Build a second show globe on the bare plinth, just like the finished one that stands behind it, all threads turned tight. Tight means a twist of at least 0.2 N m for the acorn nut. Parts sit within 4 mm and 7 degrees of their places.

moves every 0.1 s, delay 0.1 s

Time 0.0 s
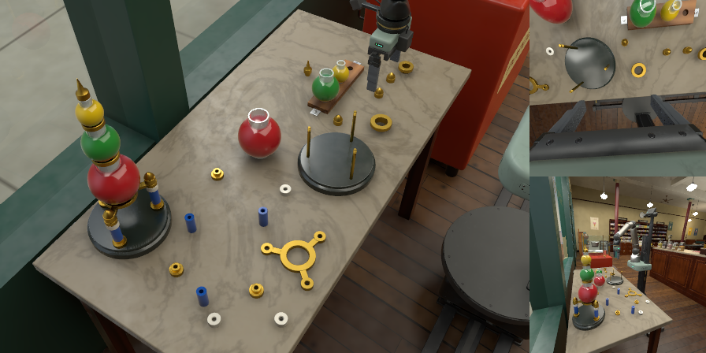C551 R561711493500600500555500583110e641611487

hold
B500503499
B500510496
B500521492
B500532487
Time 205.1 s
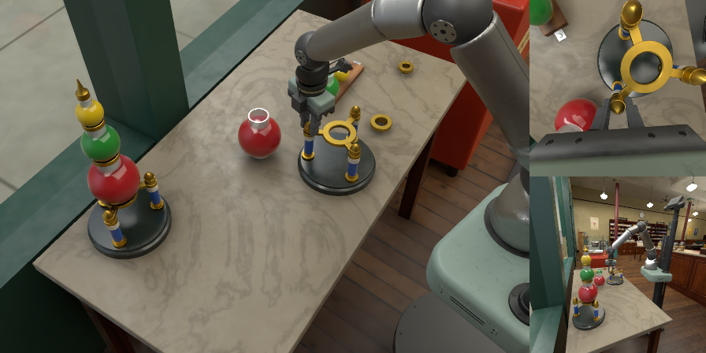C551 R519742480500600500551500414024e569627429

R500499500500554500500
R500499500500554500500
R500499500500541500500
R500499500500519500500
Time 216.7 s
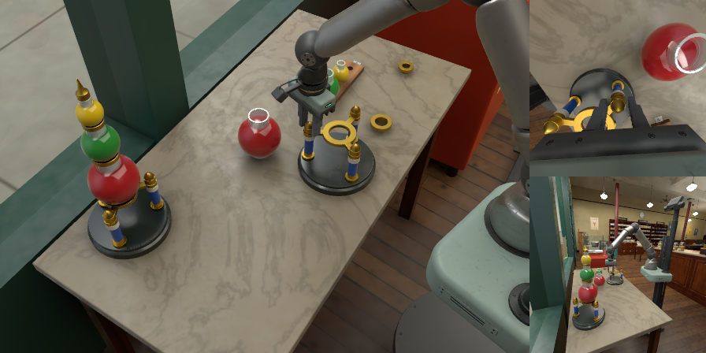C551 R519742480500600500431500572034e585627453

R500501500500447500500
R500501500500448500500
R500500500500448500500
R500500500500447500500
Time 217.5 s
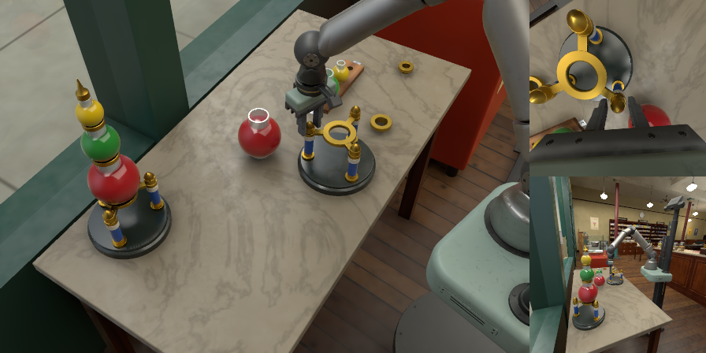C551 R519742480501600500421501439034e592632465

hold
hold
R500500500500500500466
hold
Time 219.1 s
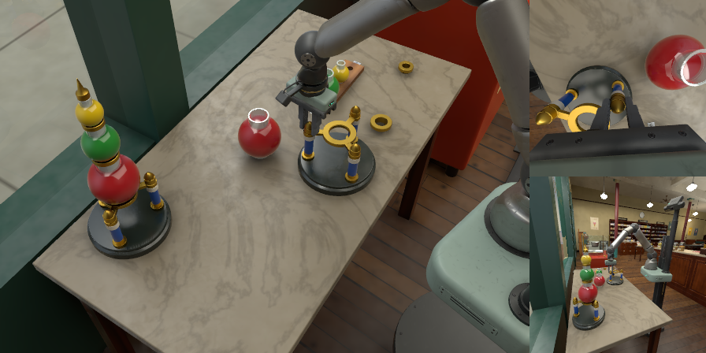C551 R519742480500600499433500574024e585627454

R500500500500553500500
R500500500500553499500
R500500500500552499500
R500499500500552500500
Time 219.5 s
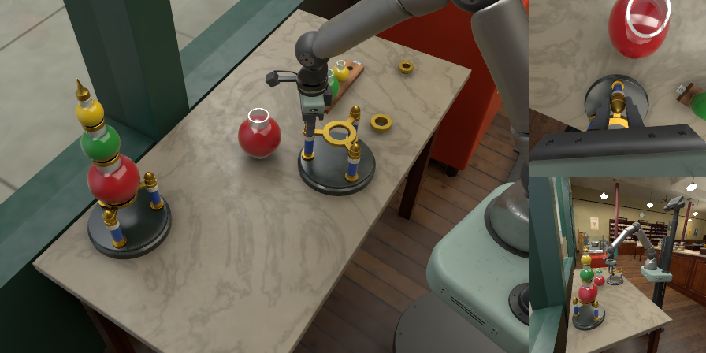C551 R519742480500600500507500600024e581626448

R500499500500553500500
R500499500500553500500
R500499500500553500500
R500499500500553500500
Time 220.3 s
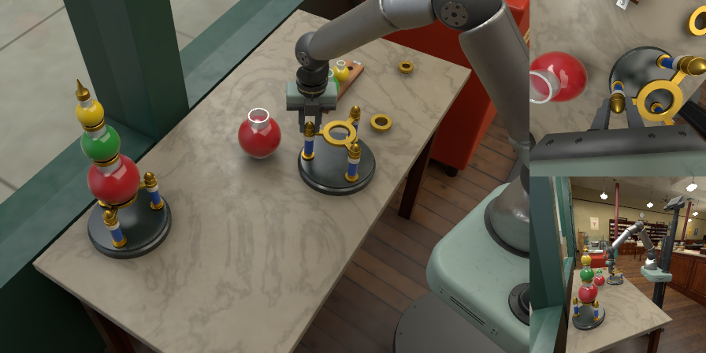C551 R519742480500600500599500488024e573626436

R500499500500553500500
R500499500500553500500
R500499500500553500500
R500499500500554500500
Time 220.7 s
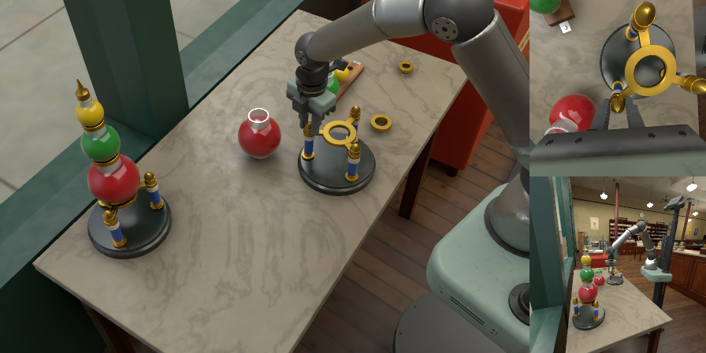C551 R519742480500600500561500421025e569627430

R500499500500554500500
R501500500500554500500
R501500500500542500500
R500500500500521500500
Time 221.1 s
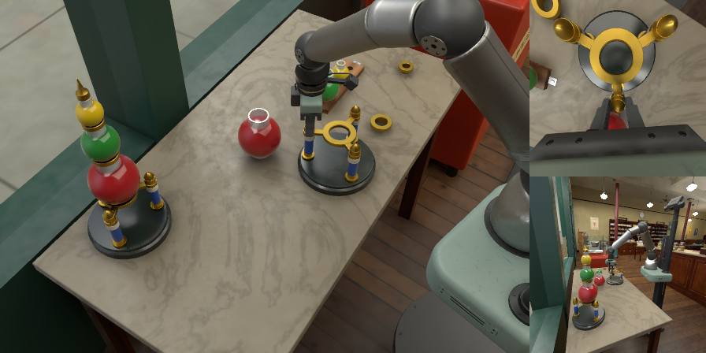C551 R519742480500600500487500401025e565629424

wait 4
R500501500
hold
hold
R500501500500500500513
hold
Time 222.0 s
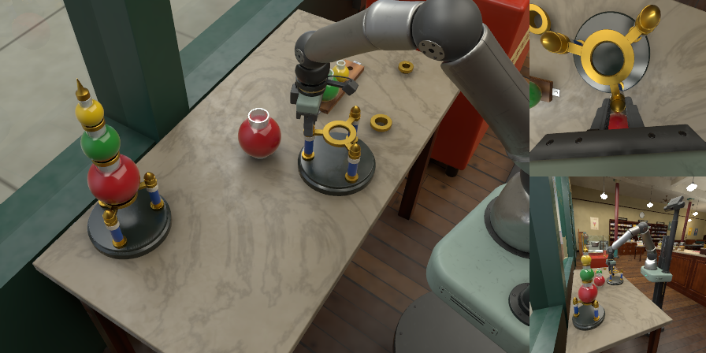C551 R519742480500600500476500403024e564629422

hold
hold
R500500500500487500500
R500500500500466500500
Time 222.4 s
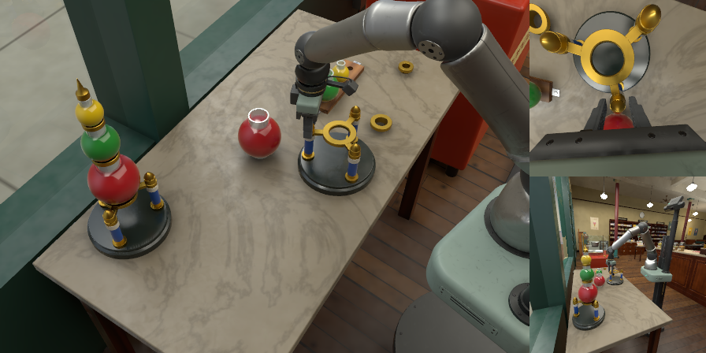C551 R519742480500600500479500402037e564630423

R500500500500452500500
R500500500500447500500
R500500500500446500500
R500500500500446500500
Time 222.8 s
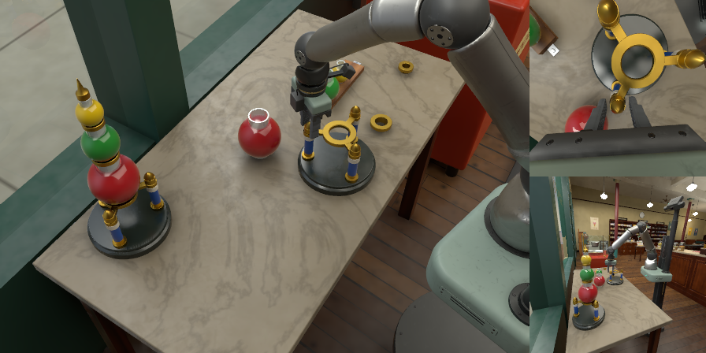C551 R519742480500600500549500413037e567628427

R500500500500447500500
R500499500500447500500
R500500500500447500500
R500500500499446500500
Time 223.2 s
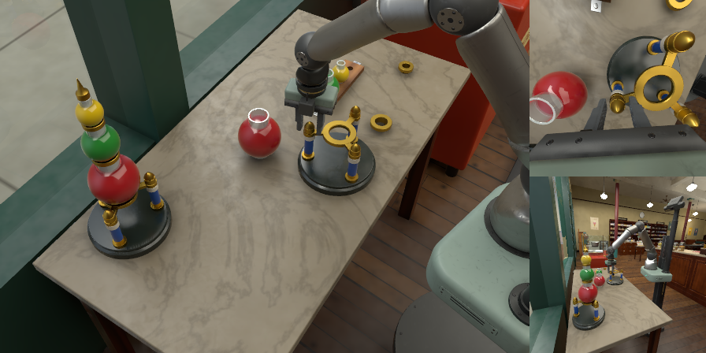C551 R519742480500600501597500476037e572626433

R500495500499459500500
R500485500500481500500
R499478500500495500500
R496475501500499500500
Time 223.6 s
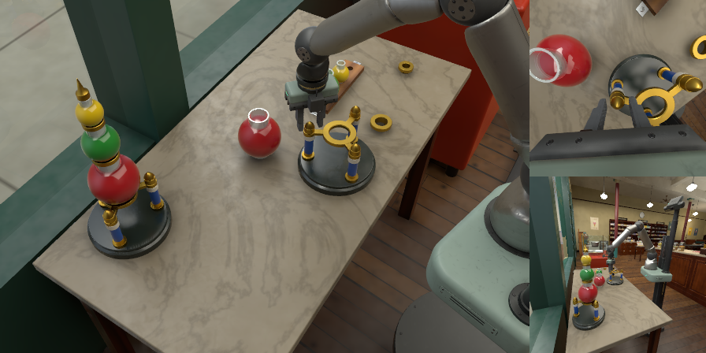C551 R519738480500600500597500524037e576624437

R487477505500498500533
R473482510500495500500
R461490514500493500500
R454496516500492500500
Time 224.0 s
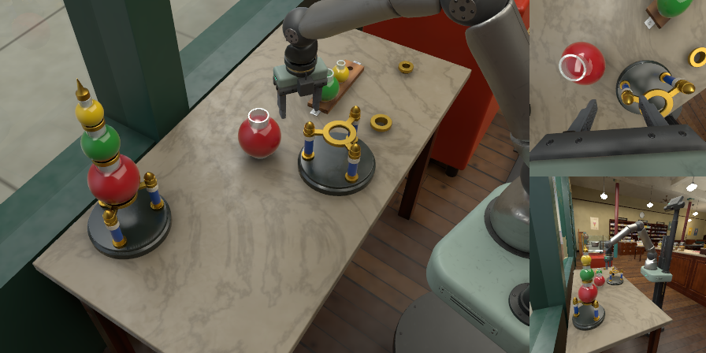C551 R511729483500600500595500530070e576624437

R455502516500491500500
R459509515500492500500
R469513511500494501500
R482516507
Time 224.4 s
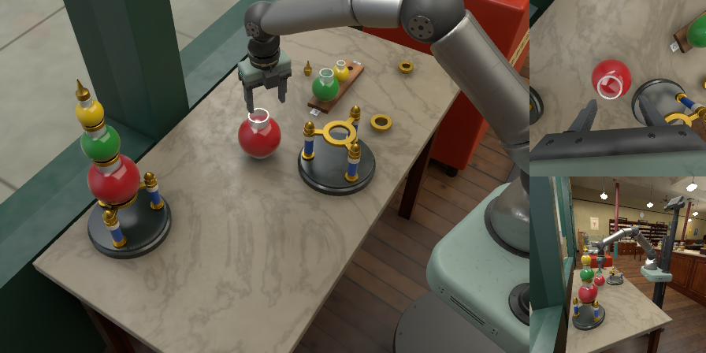C551 R492731490500600500591500541070e564637443

R493513503500499500500
R498509501
R500505500
hold
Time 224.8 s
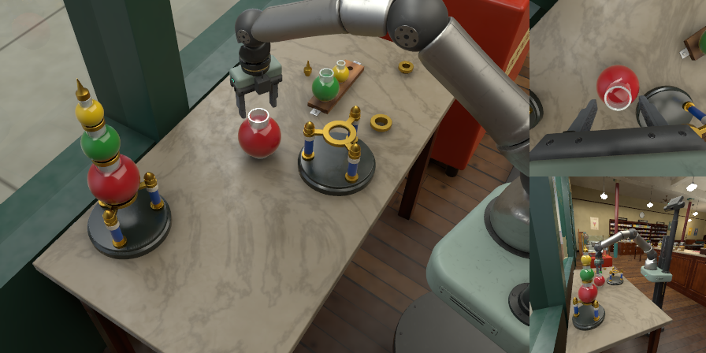C551 R489736491500600500590500543070e559643446

hold
hold
R500506500
R500512499
R499517499
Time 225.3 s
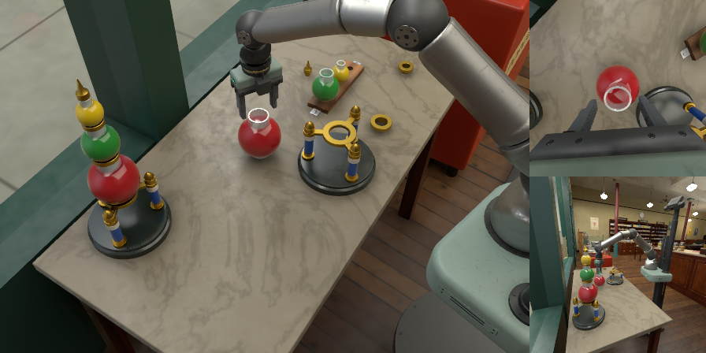C551 R489737491500600500590500543070e559644446

R499518500
R500514500
R501508500
R500504500
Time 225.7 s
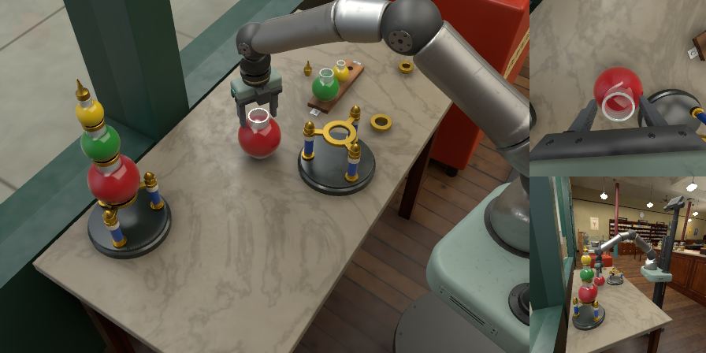C551 R489744491500600500590500543070e558646447

hold
R500500500
R500500500501500501460
R500500500501500500460
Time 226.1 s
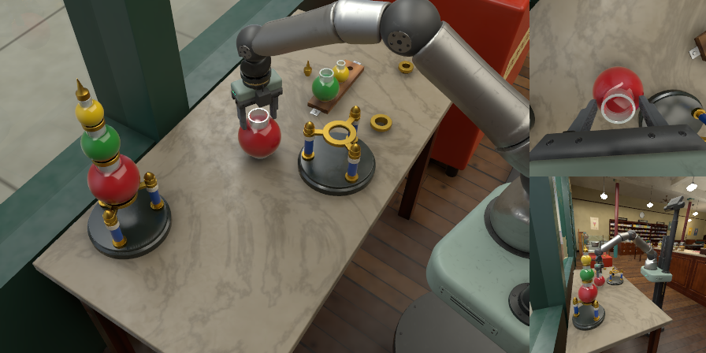C551 R489745491500600500590500543070e557647447

R500500500500500500460
R500500500500500500490
R500500500500500500490
R500500500500500500490
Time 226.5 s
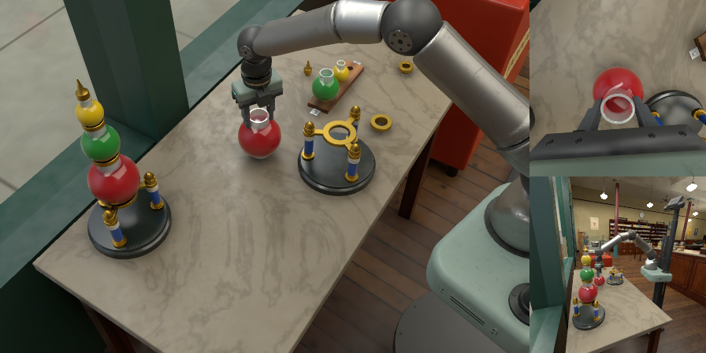C551 R489745491500600500590500543051e557646447

hold
hold
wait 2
R500490500
R500479500
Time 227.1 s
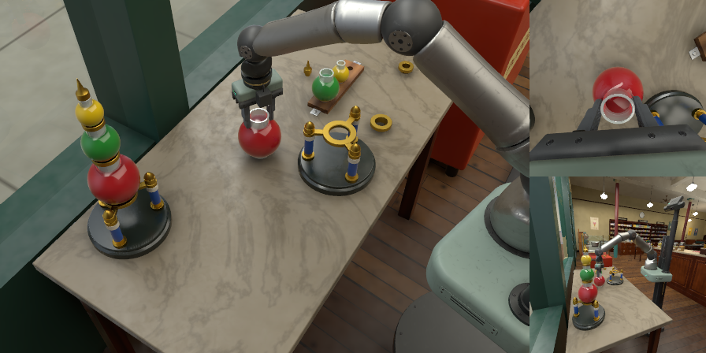C551 R489745491500600500590500543051e558646447

R501462500
R503449499
R506443498
R510444497
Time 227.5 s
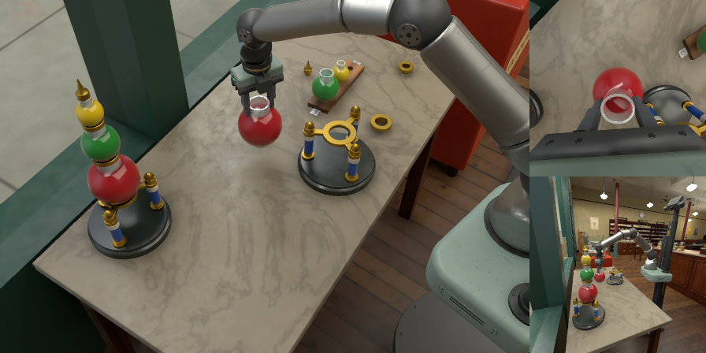C551 R490731491500600500590500543051e561641445

R517448496
R523451495
R530456493
R537464490
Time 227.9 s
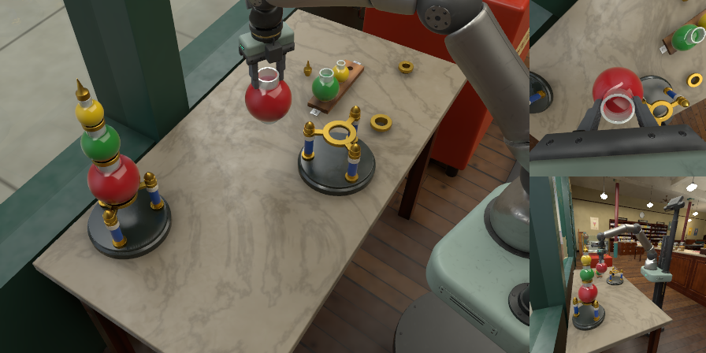C551 R497709489500600500590500543051e571630440

R544475488
R548485487
R550497487
R549507487
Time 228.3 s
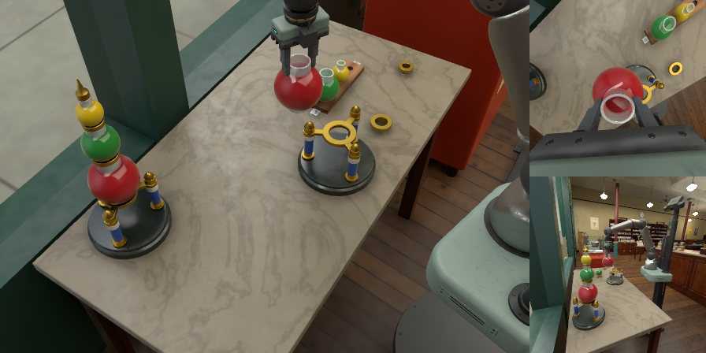C551 R515699484499600501590500543051e587617433

R542516489
R534519490
R522518494
R512515497
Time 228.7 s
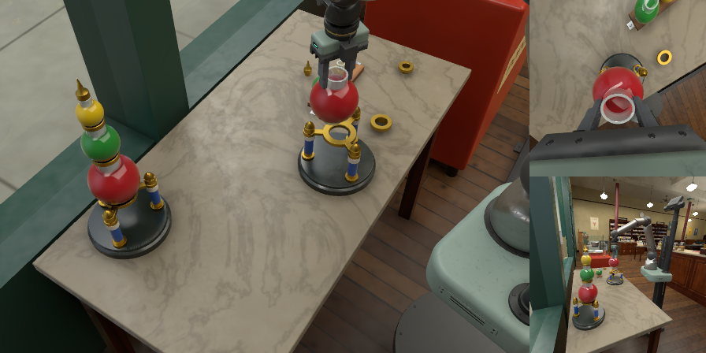C551 R534706479499600501590500543051e599611427

R504510499
R502504499
R500500500
R500498500
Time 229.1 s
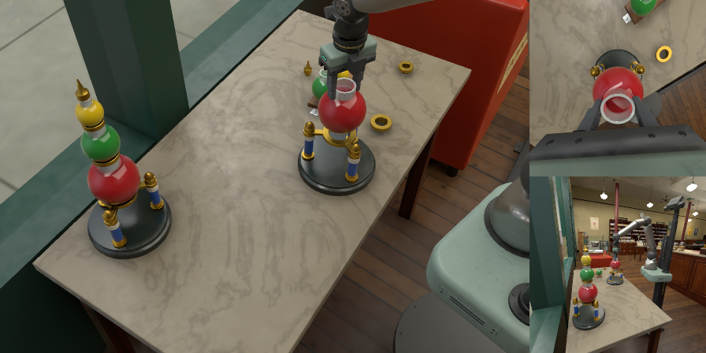C551 R537712478500600500590500543051e599611427

hold
hold
hold
R500501500
R499504500
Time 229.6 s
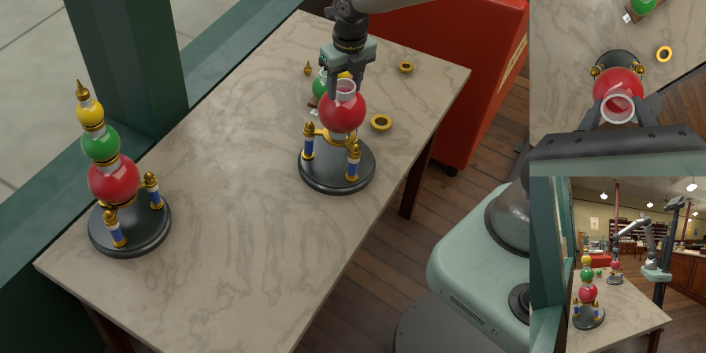C551 R537712478500600500590500543051e599611427

R500505500
R500505500
R500506500
R500507500
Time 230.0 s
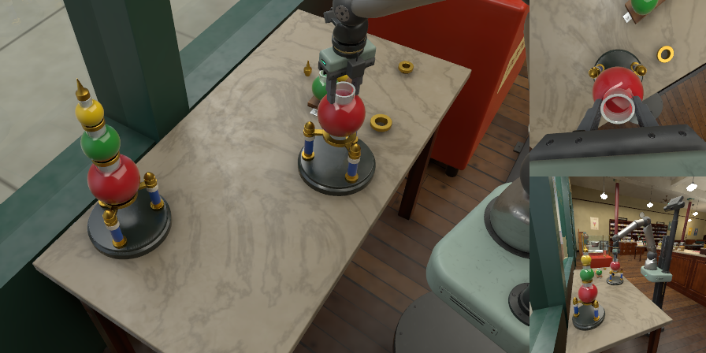C551 R537715478500600500590500543051e598612428

R500507500
R500504500
R500500500
hold
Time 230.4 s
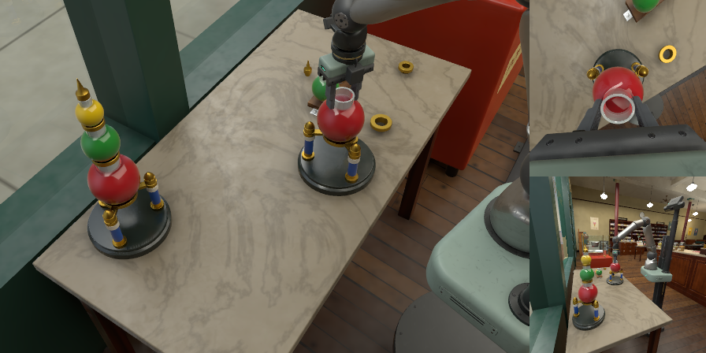C551 R537718478500600500590500543051e596612429

hold
R500497500
hold
hold
hold
R500500500500500500513
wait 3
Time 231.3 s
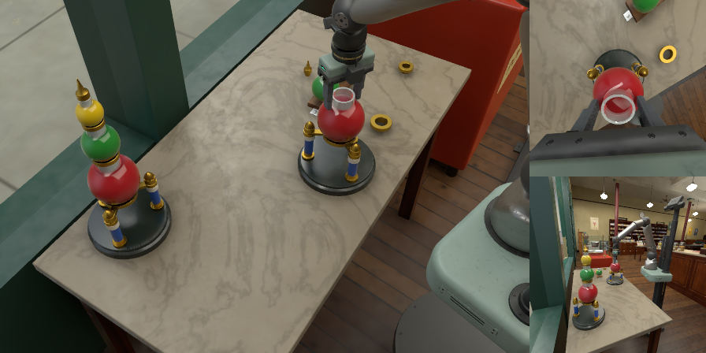C551 R537718479500600500590500543064e596612429

R500497500
R500489500
R500483501
R500481504
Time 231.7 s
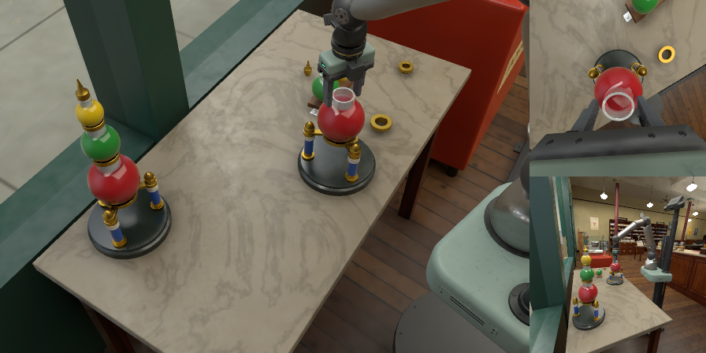C551 R537715479500600500590500543064e597612428

R500486513500500500512
R499495527
R501506539
R506515545
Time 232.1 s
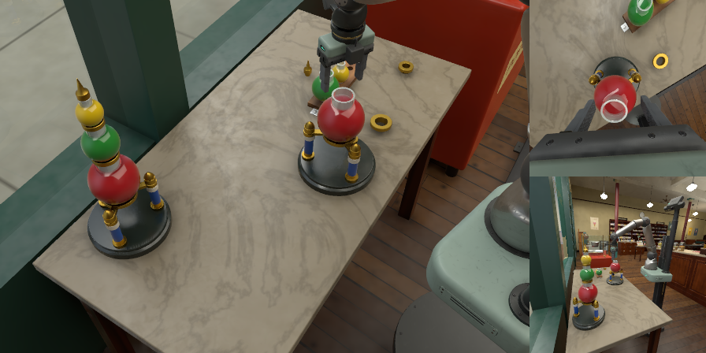C551 R536711487500600500590500543076e597612430

R512522544
R518528539
R525531532
R530534524
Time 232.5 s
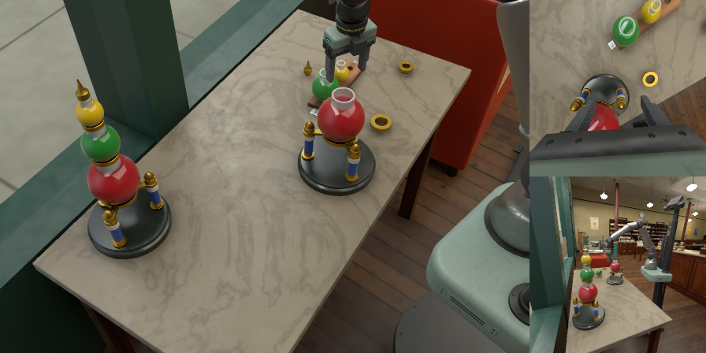C551 R543721505500600500590500543076e592618441

R533536517
R535538510
R535539506
R532541502
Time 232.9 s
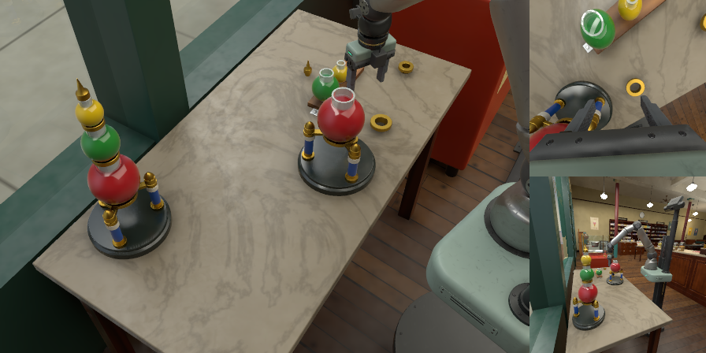C551 R558738512500600500590500543076e592622450

R528542500
R521541499
R514537499
R507529499
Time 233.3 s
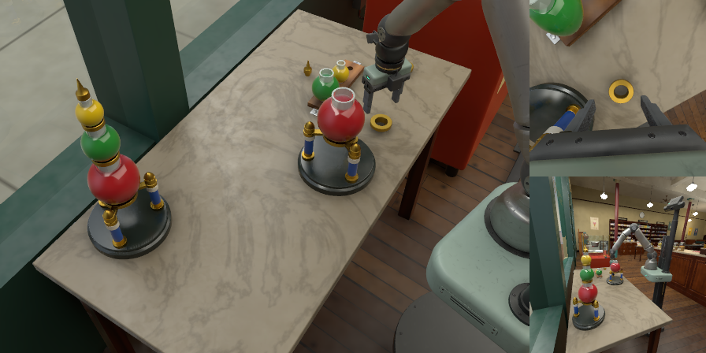C551 R568756512500600500590500543076e592627458

R502519499
R501511500
R501506500
hold
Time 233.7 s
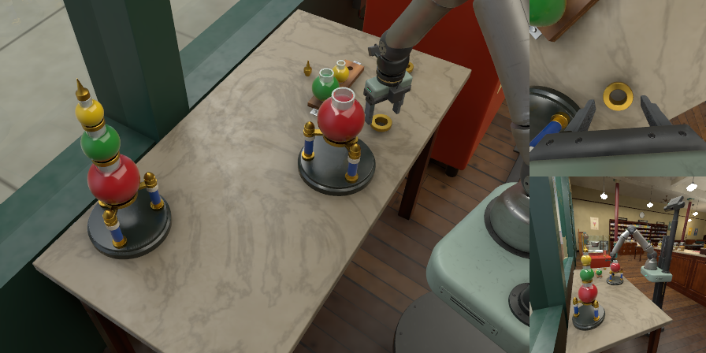C551 R570764512500600500590500543076e591631463

hold
R500508500
R500516501
R500517501
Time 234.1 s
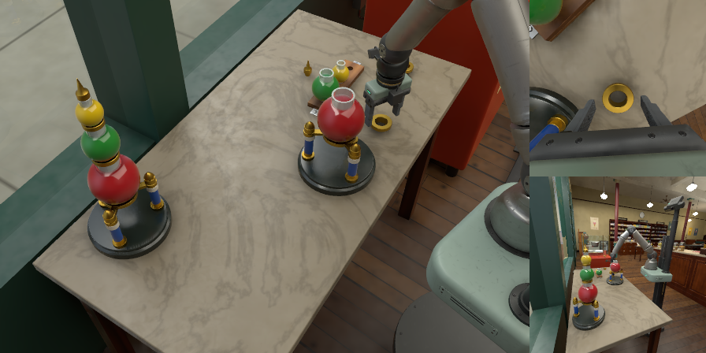C551 R570767512500600500590500543076e590632464

R500513500
hold
R499502500
hold
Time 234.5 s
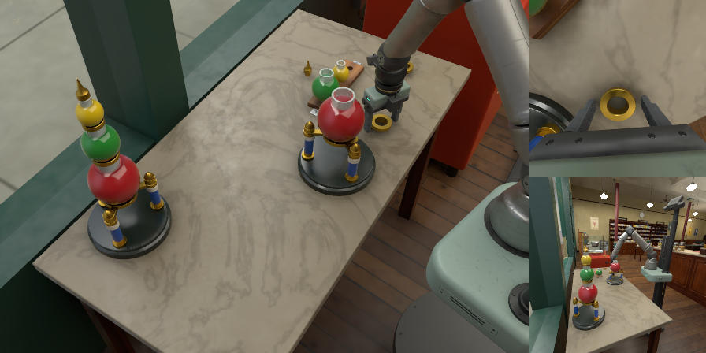C551 R570771512500600500590500543076e589636468

R500500500500499500460
R500500500500499500460
R500500500500500500460
R499500500500500500490
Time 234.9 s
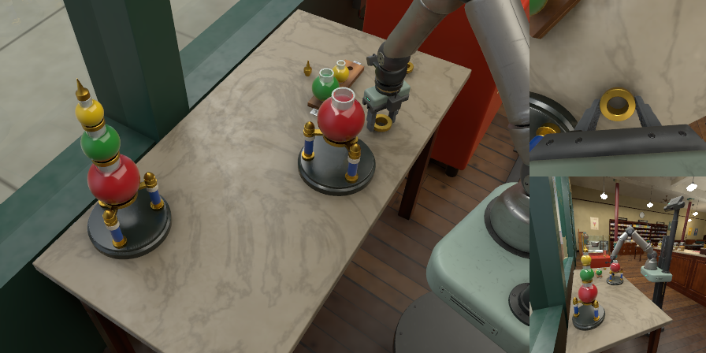C551 R570771512500600500590500544057e589636468

R500500500500500500490
R500500500500500500490
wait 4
R500490500
R500478500
R499464499
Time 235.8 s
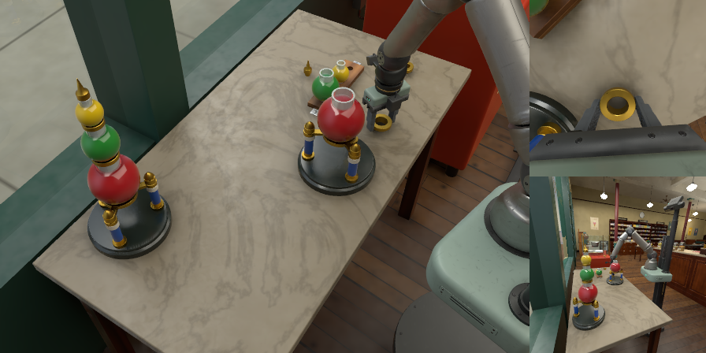C551 R570770512500600500590500544057e589635467

R498454498
R496449495
R493448493
R490448491
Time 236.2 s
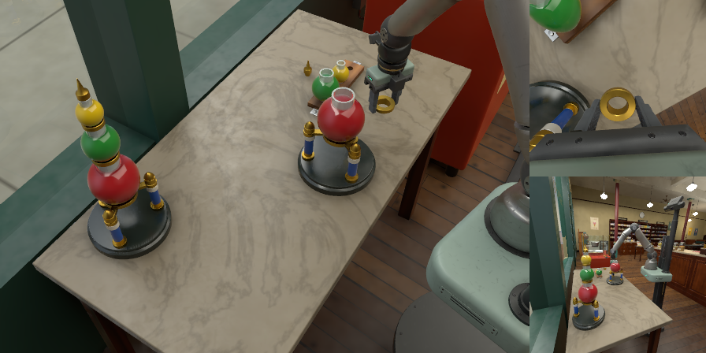C551 R569751511500600501590500544057e594624456

R489449489
R486451486
R484452483
R481455480
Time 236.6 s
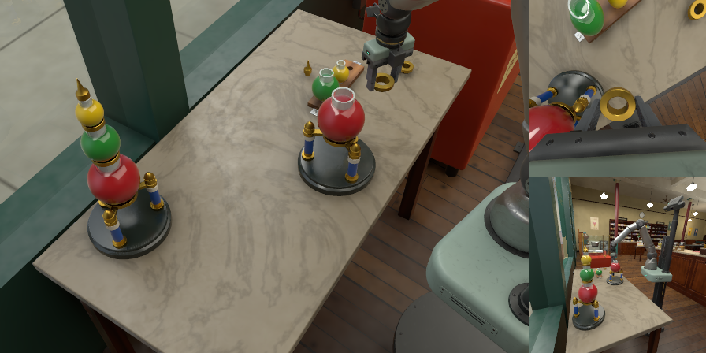C551 R564728506500600501590500544057e599616442

R478457478
R475460475
R473464472
R469471469
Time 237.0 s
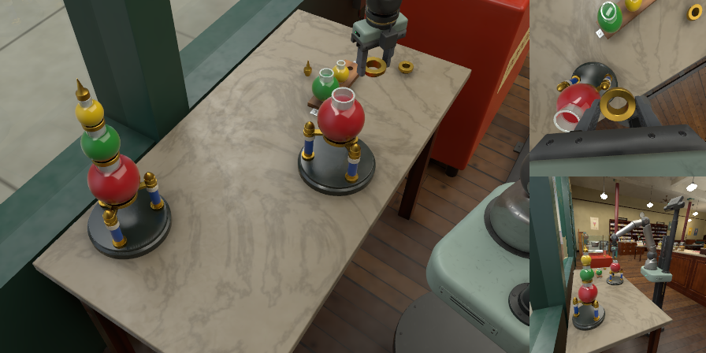C551 R554709496500600501590500544057e604611431

R467480468
R471495471
R477508476
R486515485
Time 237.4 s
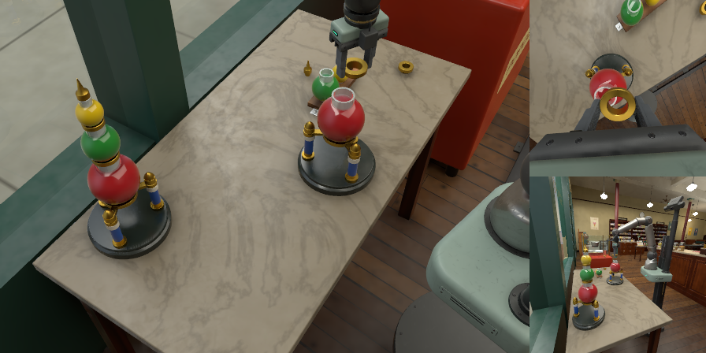C551 R541701482500600501590500544057e604609426

R493517493
R498513498
R500507500
R501503500
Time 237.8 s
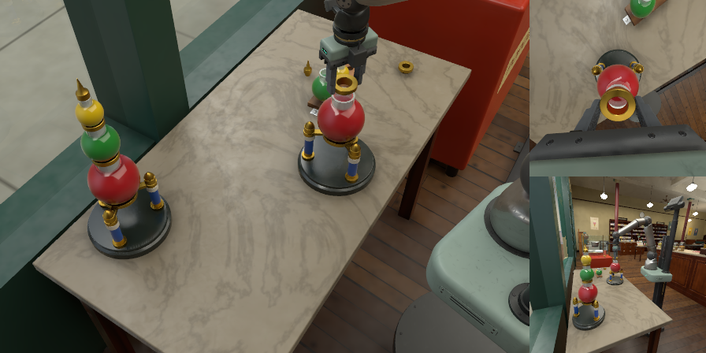C551 R537708478500600500590500544057e601610427

hold
hold
hold
R500503500
R500507500
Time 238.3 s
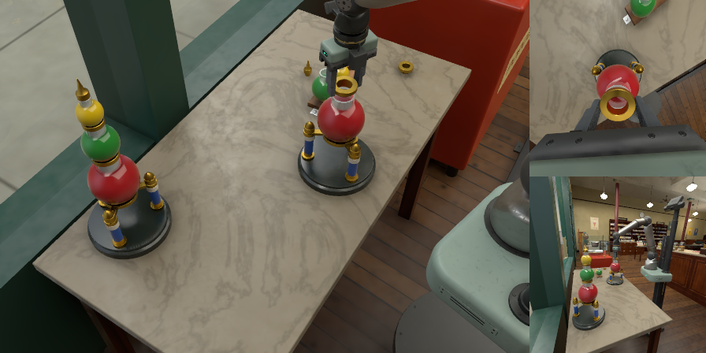C551 R537708478500600500590500544057e601610427

R500508500
R500508500
R500507500
R500506500
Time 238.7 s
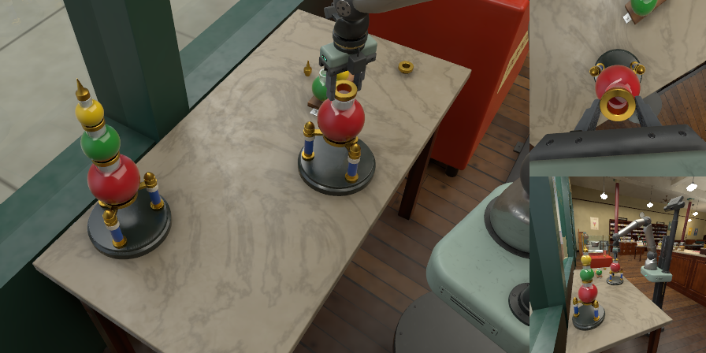C551 R537712478500600500590500544057e599611428

R500503500
hold
hold
R500501500500500500513
hold
